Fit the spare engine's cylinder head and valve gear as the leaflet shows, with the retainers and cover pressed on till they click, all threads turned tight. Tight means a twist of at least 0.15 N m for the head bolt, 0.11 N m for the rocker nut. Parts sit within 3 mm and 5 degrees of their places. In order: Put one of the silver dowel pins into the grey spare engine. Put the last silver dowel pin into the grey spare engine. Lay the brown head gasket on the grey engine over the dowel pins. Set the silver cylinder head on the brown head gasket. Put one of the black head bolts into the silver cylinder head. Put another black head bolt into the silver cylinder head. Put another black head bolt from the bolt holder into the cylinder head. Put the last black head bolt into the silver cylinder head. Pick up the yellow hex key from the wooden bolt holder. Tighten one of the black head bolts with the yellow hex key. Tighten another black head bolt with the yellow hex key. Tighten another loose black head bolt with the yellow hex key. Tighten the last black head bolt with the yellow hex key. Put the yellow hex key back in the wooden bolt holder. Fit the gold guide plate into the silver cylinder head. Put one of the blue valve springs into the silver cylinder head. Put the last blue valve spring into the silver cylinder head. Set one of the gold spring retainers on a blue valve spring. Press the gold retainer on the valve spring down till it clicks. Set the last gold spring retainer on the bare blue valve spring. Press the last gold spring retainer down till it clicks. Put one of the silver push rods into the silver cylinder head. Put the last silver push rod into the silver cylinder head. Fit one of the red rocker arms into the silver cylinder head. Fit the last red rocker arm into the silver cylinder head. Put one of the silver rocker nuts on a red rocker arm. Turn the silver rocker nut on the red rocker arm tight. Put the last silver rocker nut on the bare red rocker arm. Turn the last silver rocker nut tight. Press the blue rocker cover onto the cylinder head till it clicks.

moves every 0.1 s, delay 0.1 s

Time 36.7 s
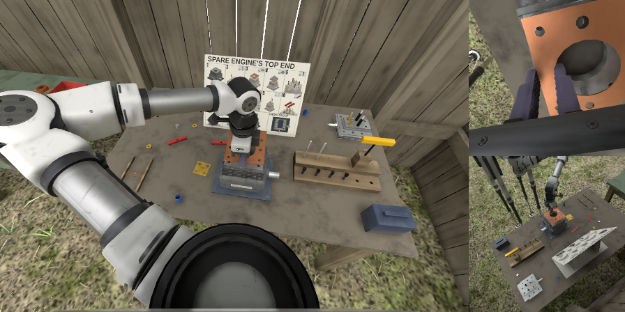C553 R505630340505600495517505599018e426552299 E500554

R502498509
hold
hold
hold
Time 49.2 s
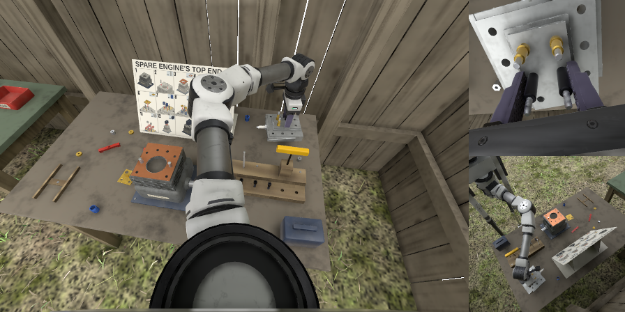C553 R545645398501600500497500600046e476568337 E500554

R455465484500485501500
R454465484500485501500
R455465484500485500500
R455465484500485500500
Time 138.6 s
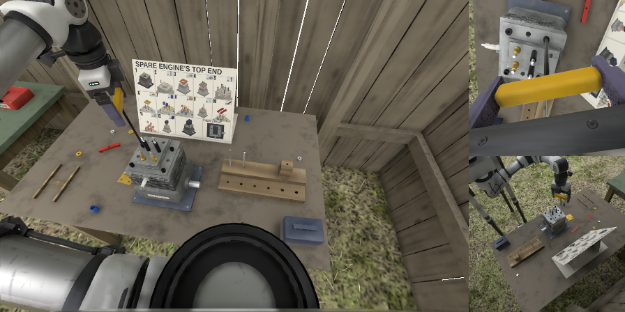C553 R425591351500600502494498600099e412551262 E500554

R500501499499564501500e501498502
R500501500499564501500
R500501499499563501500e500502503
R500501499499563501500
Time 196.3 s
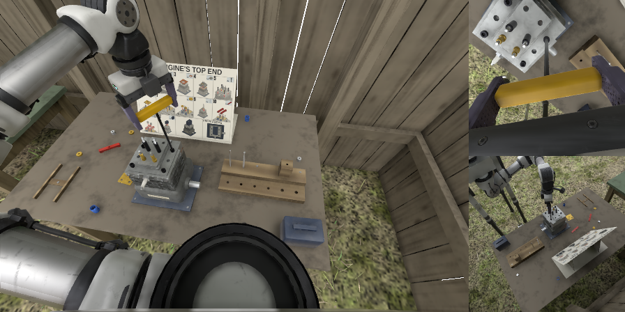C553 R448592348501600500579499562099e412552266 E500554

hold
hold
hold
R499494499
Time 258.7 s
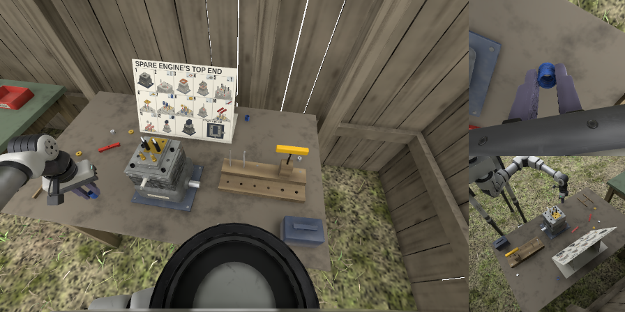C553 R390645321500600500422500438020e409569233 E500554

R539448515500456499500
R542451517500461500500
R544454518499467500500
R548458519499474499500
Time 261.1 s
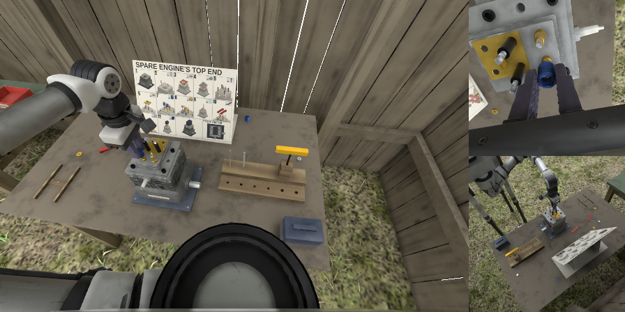C553 R430619337497600500484499401020e412548249 E500554

R499510500
R499506500
hold
hold
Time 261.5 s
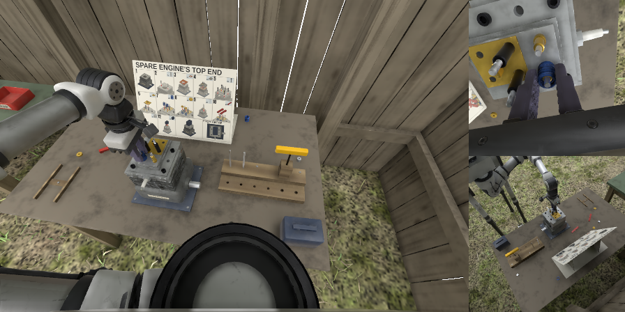C553 R430622337497600500484499401020e411549250 E500554

hold
R498500500500500500510
R498500500500500500507
hold
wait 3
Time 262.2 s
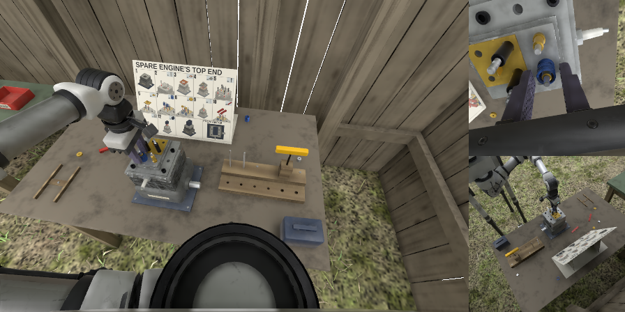C553 R430622337497600500484499401027e412549249 E500554

R500496500
R500489500
R500478500
R501465500e504490497
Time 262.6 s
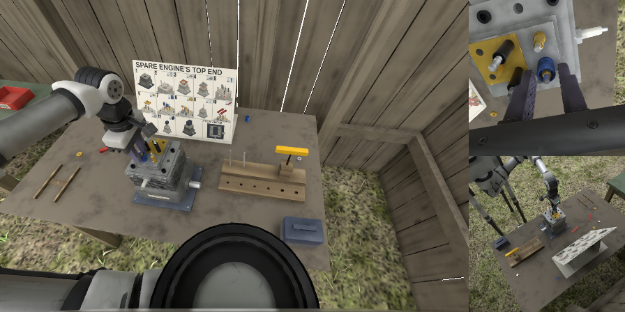C553 R430620337497600500484499401027e412548249 E500554

R501461500500502500510e503494498
R501468500500506500500e502497498
R505479504500513500500e501498504
R512488510500520500500
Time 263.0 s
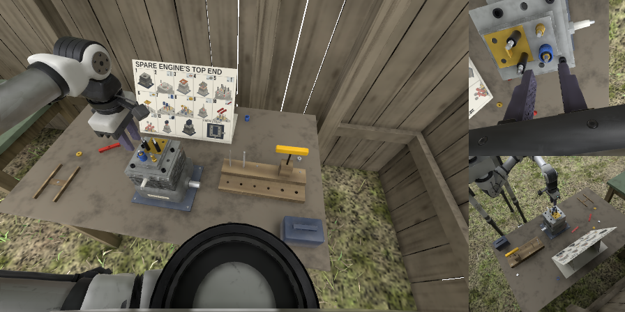C553 R430605337497600500479499402037e413544248 E500554

R524494520500530500500
R535497529500540500500
R545498537500548500500
R551499541499553499500
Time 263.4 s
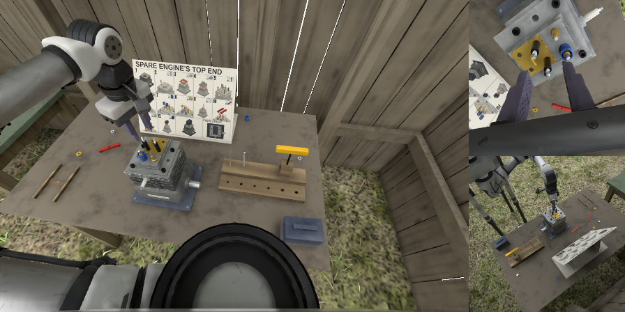C553 R440603346497600501438499421037e413546262 E500554

R554500542499555499500
R554500543500556499500
R554500543501556500500
R554500543500556499500
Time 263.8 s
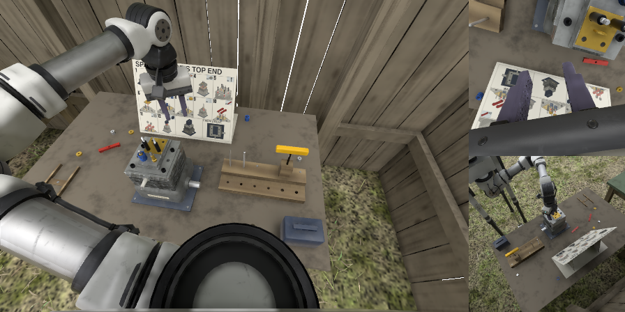C553 R461602363499600501401499486037e419551286 E500554

R553500543500556500500
R553500543500556500500
R554500543500557500500
R554500542500557499500
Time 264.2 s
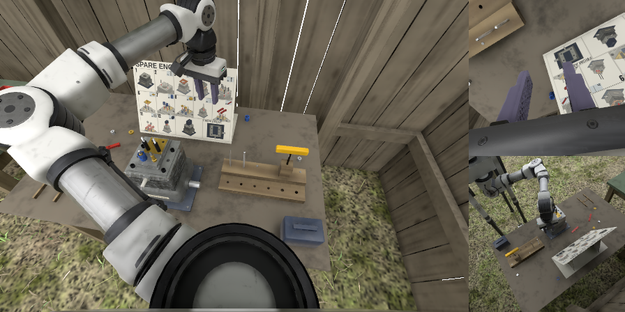C553 R483602380500600501419500559037e433554309 E500554

R554501542500556499500
R553501543501556500500
R553500543501556500500
R552500543501556500500
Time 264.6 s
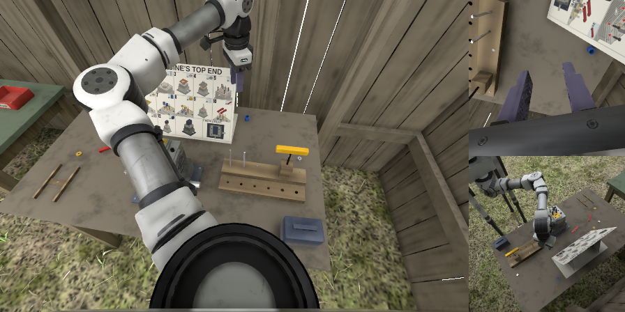C553 R504602397500600500484500599037e455557327 E500554

R549501539501552500500
R542501534501545500500
R532501526501535499500
R521500518501523499500
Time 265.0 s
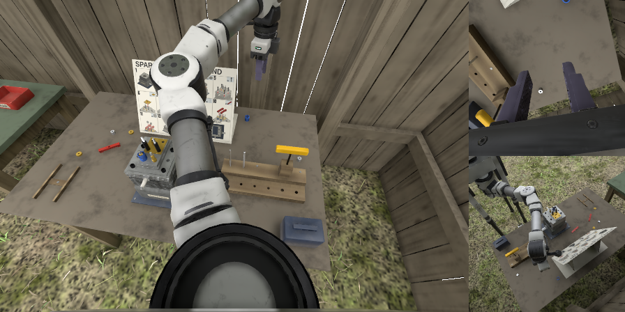C553 R523603412500600499549501587037e479559336 E500554

R510500511501513500500
R504499505
hold
hold
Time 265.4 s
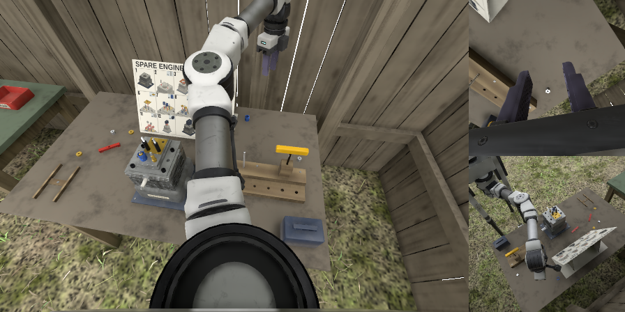C553 R527602416500600499563501577037e485559337 E500554

hold
R494500505505500505500
R487500511510500511500
R476499519518500521500
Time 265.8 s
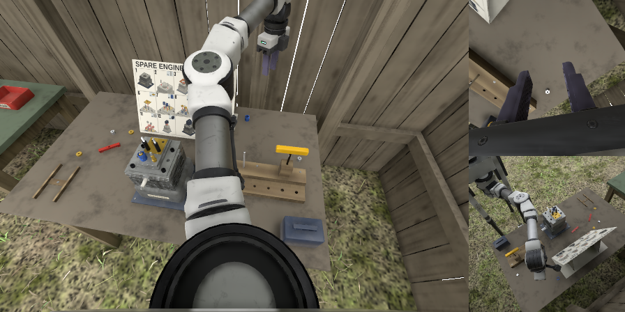C553 R526602417495600504563500578037e484558337 E500554

R469499525523499529500
R467501527525500531500
R471507524523500528500
R480523516516500519500
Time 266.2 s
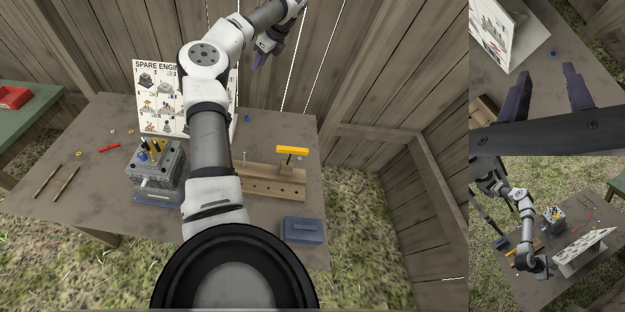C553 R514603427461586532563500577037e482554336 E500554

R491539508508500510500
R498550503
R500553501
R500553500
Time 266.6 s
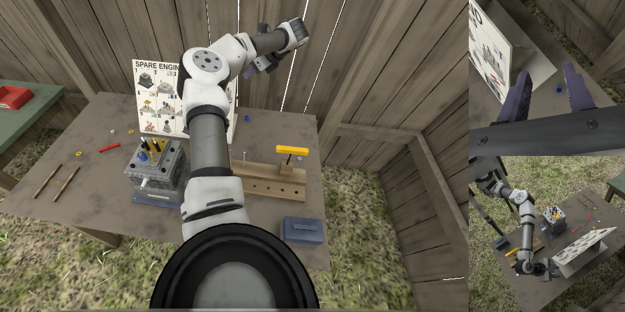C553 R510618430450576541563500577037e482561337 E500554

R500554499
R500554500e504532504
R500554500
R499552500
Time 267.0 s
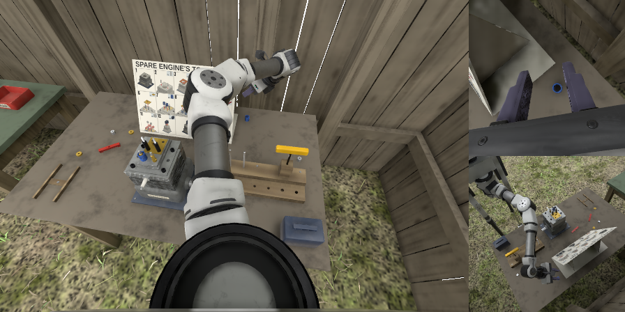C553 R510640430450577540563500577037e484574339 E500554

R500549500
R500538500
R500525500
R499511500
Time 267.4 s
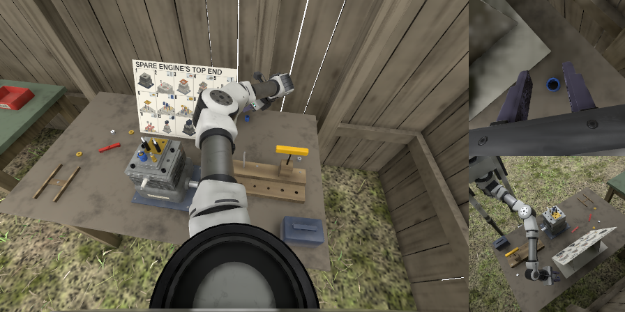C553 R510657430450577541563500577037e486582339 E500554

hold
R501500500
R500500500500499500500
R500500500
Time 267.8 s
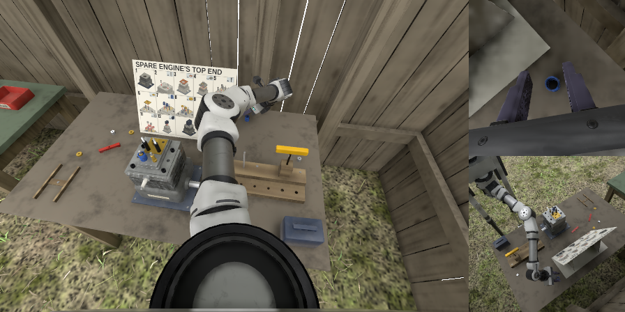C553 R510659430450577541564500577037e487583339 E500554

hold
hold
hold
R500505501
R500510501
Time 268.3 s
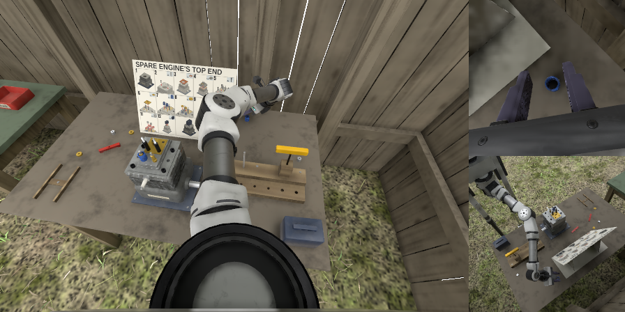C553 R510659430450577540563500578037e487584339 E500554

R500517501500501500500
R500520501
R500519500
R500514500
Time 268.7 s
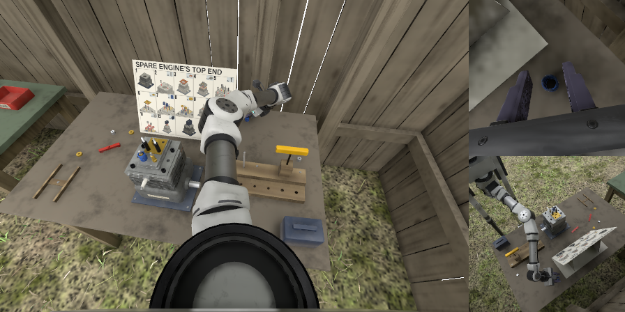C553 R510666430450577541564500577037e490588339 E500554

R500508500
hold
hold
R500500500500500500496
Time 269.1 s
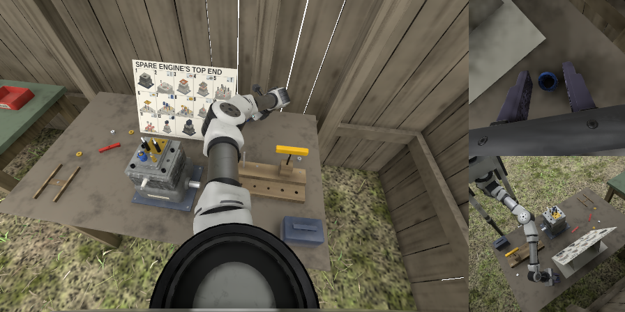C553 R510669430450577541564500577037e490589339 E500554

hold
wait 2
R500500500500500500496
hold
R500500500500500500496
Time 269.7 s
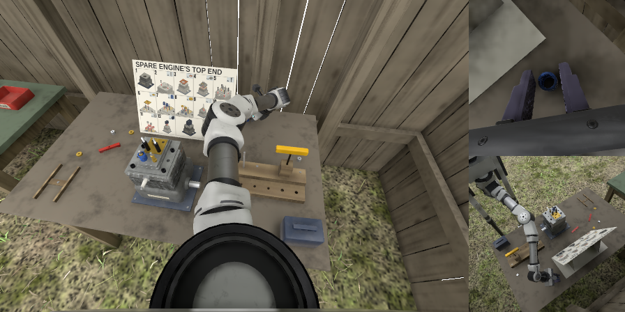C553 R510669430450577541564500577029e490589339 E500554

hold
R500500500500500500496
hold
R500500500500500500496
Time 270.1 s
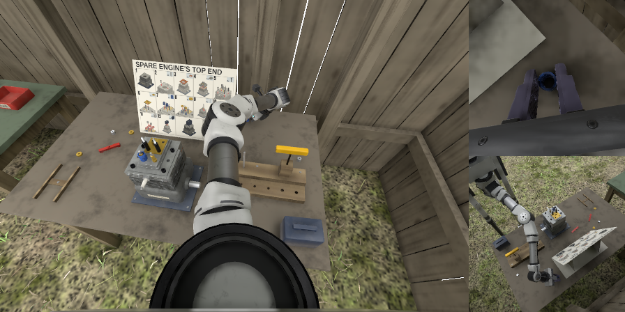C553 R510669430450577541564500577021e490589339 E500554

hold
hold
hold
R500492500500500500496
R500482500
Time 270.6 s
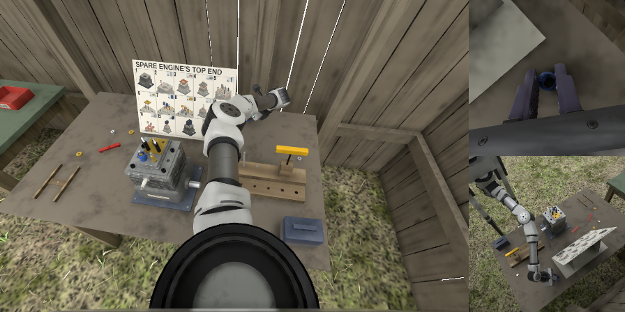C553 R510668430450577541564500577020e490589338 E500554

R500466500
R500454500
R499444500
R500441500
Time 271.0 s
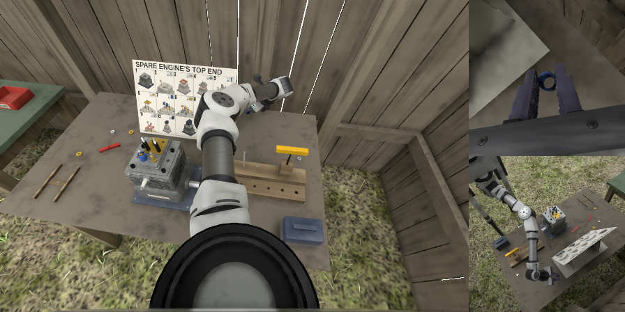C553 R510652430450577541564500577020e485578339 E500554

R500441500
R501441500
R500441499500500499500e491472496
R499441500
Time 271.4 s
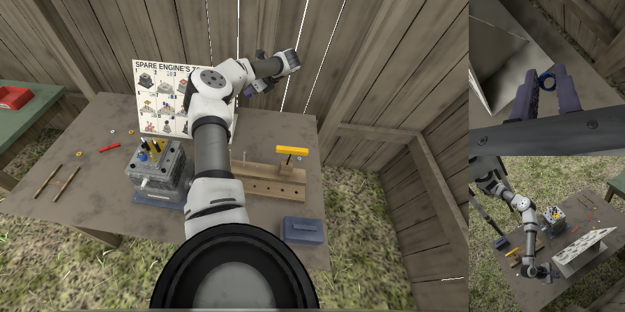C553 R510628430451577541564500577020e482565338 E500554

R499441500
R500441499
R502445495
R504451489
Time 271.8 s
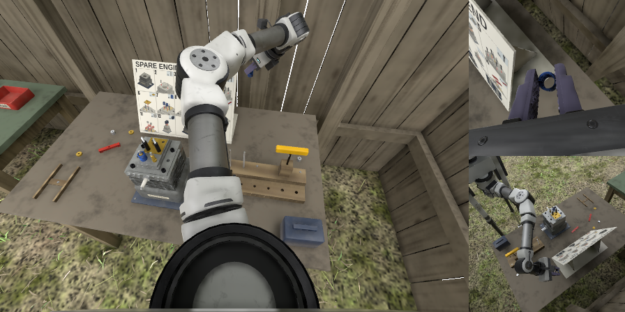C553 R510604429451577541563499577020e481554336 E500554

R509467475500500501500
R514485463
R514509463
R511528472499500500500
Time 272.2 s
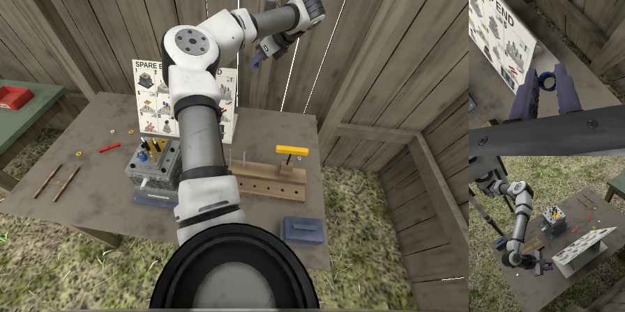C553 R515597418450576542564499577020e477547333 E500554

R506546485499500500500
R502556495
R500560500
R501560500
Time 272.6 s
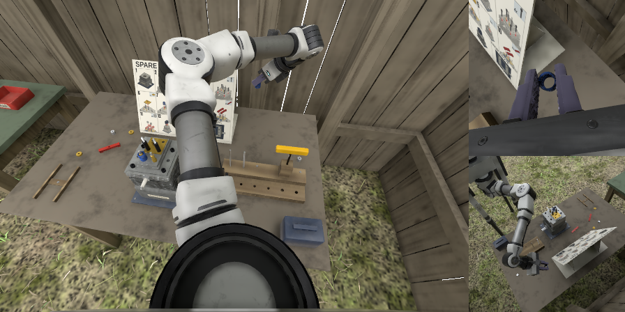C553 R516617414450577541564500577020e475555335 E500554

R501559500e502534507
R500559500
R500560501
R500559501
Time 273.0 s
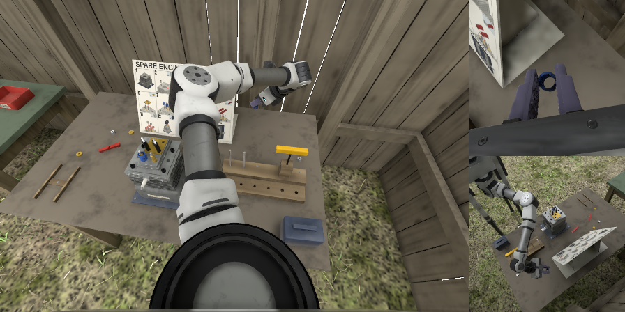C553 R517641414451577541564500577020e477568337 E500554

R500559500
R500556500
R501546500
R500534500
